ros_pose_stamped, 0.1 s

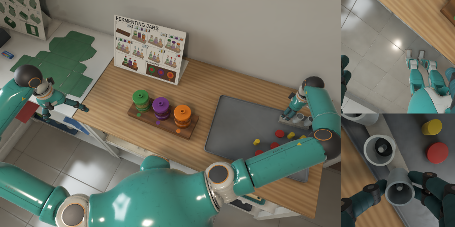R 312 -686 86, 0 1 -100, -59 80 1, 25, tips 0 -21 145, 12 21 146, -12 20 147. L 397 272 340, 0 0 -100, 0 -100 0, 126, tips 0 75 145, 12 -74 147, -12 -74 147. Base. Camera -80 -97 1088, 46 -3 -89, -19 -98 -7
right_pose: {position: {x: 0.3120, y: -0.6856, z: 0.0864}, orientation: {x: -0.313, y: 0.950, z: 0.003, w: 0.000}}
right_gripper: {position: 0.0248}
right_thumb: {thumb_x: 0.0000, thumb_y: -0.0213, thumb_z: 0.1449}
right_index: {index_x: 0.0115, index_y: 0.0208, index_z: 0.1462}
right_middle: {middle_x: -0.0115, middle_y: 0.0204, middle_z: 0.1465}
left_pose: {position: {x: 0.3972, y: 0.2720, z: 0.3404}, orientation: {x: -1.000, y: -0.001, z: 0.000, w: 0.001}}
left_gripper: {position: 0.1261}
left_thumb: {thumb_x: 0.0000, thumb_y: 0.0751, thumb_z: 0.1455}
left_index: {index_x: 0.0115, index_y: -0.0740, index_z: 0.1466}
left_middle: {middle_x: -0.0115, middle_y: -0.0740, middle_z: 0.1466}
base: {forward: 0.0000, left: 0.0000, turn_left: 0.000}

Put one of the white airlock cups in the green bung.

right_pose: {position: {x: 0.3152, y: -0.6763, z: 0.1272}, orientation: {x: -0.338, y: 0.941, z: 0.004, w: 0.000}}
right_gripper: {position: 0.0095}
right_thumb: {thumb_x: 0.0000, thumb_y: -0.0047, thumb_z: 0.1389}
right_index: {index_x: 0.0115, index_y: 0.0080, index_z: 0.1421}
right_middle: {middle_x: -0.0115, middle_y: 0.0056, middle_z: 0.1415}
left_pose: {position: {x: 0.3970, y: 0.2723, z: 0.3405}, orientation: {x: -1.000, y: -0.001, z: 0.000, w: 0.001}}
base: {forward: 0.0001, left: 0.0001, turn_left: 0.000}
